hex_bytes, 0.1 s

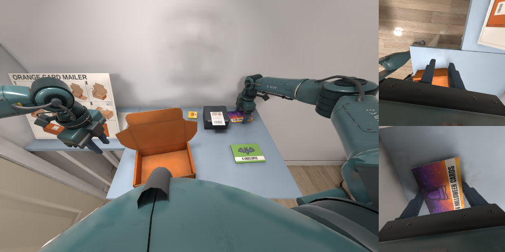R 293 503 521, 2 100 0, 11 0 -99, 88. L -303 374 237, 0 100 -1, 14 1 99, 30. Base. Head -11 49. Camera 516, 0 75 66, 100 0 0

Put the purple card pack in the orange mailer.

8058017268008008003B3800800800800800800B9E800800800800800
